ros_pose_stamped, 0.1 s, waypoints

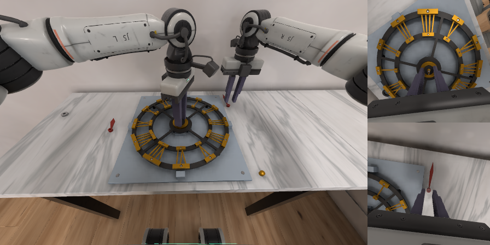R 599 -205 40, 0 0 -100, 2 -100 0, 23. L 462 12 50, 0 0 -100, -93 36 0, 28. Base. Head 0 46. Camera 151 0 354, 70 0 -72, 0 -100 0
right_pose: {position: {x: 0.5994, y: -0.2052, z: 0.0400}, orientation: {x: -1.000, y: -0.011, z: 0.002, w: 0.000}}
right_gripper: {position: 0.0232}
left_pose: {position: {x: 0.4619, y: 0.0116, z: 0.0499}, orientation: {x: 0.566, y: -0.825, z: 0.000, w: 0.002}}
left_gripper: {position: 0.0285}
base: {forward: 0.0000, left: 0.0000, turn_left: 0.000}
head: {pan: -0.001, tilt: 0.800}

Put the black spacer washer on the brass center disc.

left_pose: {position: {x: 0.4619, y: 0.0115, z: 0.0499}, orientation: {x: 0.566, y: -0.825, z: -0.001, w: -0.002}}
left_gripper: {position: 0.0405}
base: {forward: 0.0002, left: 0.0000, turn_left: 0.000}
head: {pan: -0.014, tilt: 0.793}
